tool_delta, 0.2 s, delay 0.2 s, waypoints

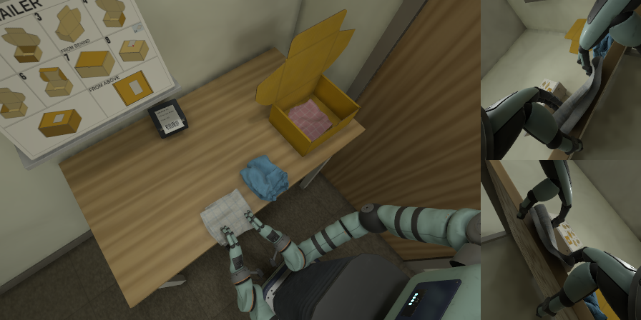R 75 922 190, -53 45 72, -50 -85 16, 75, tips 13 -5 105, 18 83 106, 3 83 105. L -25 890 121, -52 46 72, 1 84 -54, 64, tips 13 -1 104, 18 -78 105, 4 -78 105. Base. Camera 897, 3 91 42, 100 -3 0

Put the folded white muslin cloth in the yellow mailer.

R500499501501500500485t500501500i501492501m500500500 L499498495500500500486t500492500i500508500m500508500 B499500501
